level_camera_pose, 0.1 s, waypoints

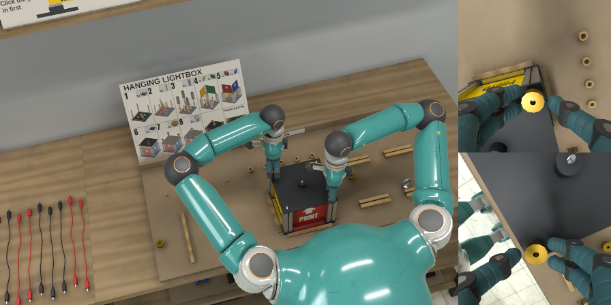R 199 1384 953, 0 100 1, 18 -1 98, 29, tips 0 -24 146, 12 22 146, -12 22 146. L 32 1385 1060, 0 100 0, 8 0 100, 29, tips 0 23 145, 12 -22 147, -12 -22 146. Base. Camera 1549, -6 77 63, 100 8 0
R550846488500600501518499598029t500500500i500500500m500500500 L508846515500600500508500600029t500500500i500500500m500500500 B500500500

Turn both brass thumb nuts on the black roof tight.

R550846488500600501449499586029m500499500 L508846515500600500440500580028t500499500i500501500
